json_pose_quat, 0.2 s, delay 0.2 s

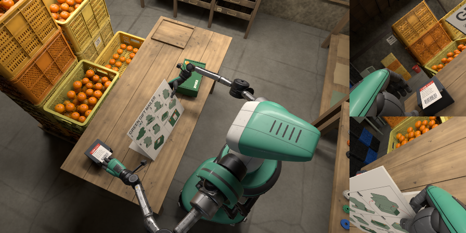R 598 -106 157, -46 81 -37, 83 24 -50, 0, tips 15 38 124, 21 51 125, 5 51 124, -12 50 122, -27 50 109. L 527 437 181, 52 6 -85, -84 -10 -53, 36, tips 15 -21 125, 21 -72 126, 4 -73 125, -12 -73 122, -27 -75 109. Base. Camera 56 472 1409, 30 -34 -89, -74 -67 1
{"right": {"position": [0.598, -0.106, 0.157], "rotation": [0.544, -0.600, -0.571, -0.135], "gripper": 0.000, "thumb": [0.015, 0.038, 0.124], "index": [0.021, 0.051, 0.125], "middle": [0.005, 0.051, 0.124], "ring": [-0.012, 0.050, 0.122], "little": [-0.027, 0.050, 0.109]}, "left": {"position": [0.527, 0.437, 0.181], "rotation": [0.206, -0.719, 0.639, -0.181], "gripper": 0.036, "thumb": [0.015, -0.021, 0.125], "index": [0.021, -0.072, 0.126], "middle": [0.004, -0.073, 0.125], "ring": [-0.012, -0.073, 0.122], "little": [-0.027, -0.075, 0.109]}, "base": [0.000, 0.000, 0.000]}

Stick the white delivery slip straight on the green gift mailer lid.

{"right": {"position": [0.599, -0.106, 0.156], "rotation": [0.543, -0.602, -0.570, -0.133], "thumb": [0.015, 0.058, 0.116], "index": [0.020, 0.040, 0.121], "middle": [0.005, 0.048, 0.122], "ring": [-0.011, 0.044, 0.119], "little": [-0.025, 0.048, 0.108]}, "left": {"position": [0.526, 0.436, 0.151], "thumb": [0.015, -0.020, 0.125], "index": [0.021, -0.073, 0.126], "middle": [0.004, -0.073, 0.126]}}
